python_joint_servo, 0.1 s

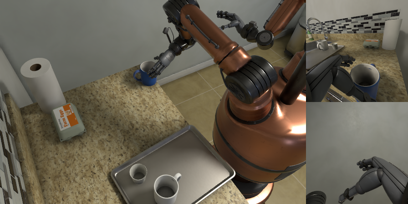R joints 36 58 28 145 -32 -88 28, 446 -59 242, 58 81 -10, 81 -56 19, 81, tips 13 -10 103, 18 89 104, 3 90 105, -11 90 102. L joints 6 64 13 99 95 -93 42, 465 277 98, 43 57 -70, 74 -66 -9, 81, tips 13 21 97, 18 -97 99, 3 -98 100, -10 -98 97. Torso joints 275. Camera -300 683 905, 56 -30 -78, -48 -88 0
right.servo_j([0.629, 1.011, 0.494, 2.532, -0.554, -1.543, 0.493])
right.gripper.move(0.081)
right.move_thumb(0.013, -0.010, 0.103)
right.move_index(0.018, 0.089, 0.104)
right.move_middle(0.003, 0.090, 0.105)
right.move_ring(-0.011, 0.090, 0.102)
left.servo_j([0.109, 1.124, 0.219, 1.732, 1.652, -1.614, 0.730])
left.gripper.move(0.081)
left.move_thumb(0.013, 0.021, 0.097)
left.move_index(0.018, -0.097, 0.099)
left.move_middle(0.003, -0.098, 0.100)
left.move_ring(-0.010, -0.098, 0.097)
torso.move(0.275)

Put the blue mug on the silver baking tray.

left.servo_j([0.122, 1.152, 0.202, 1.696, 1.629, -1.594, 0.717])
left.move_thumb(0.013, 0.021, 0.098)
left.move_index(0.018, -0.096, 0.100)
left.move_middle(0.003, -0.097, 0.101)
left.move_ring(-0.010, -0.097, 0.097)
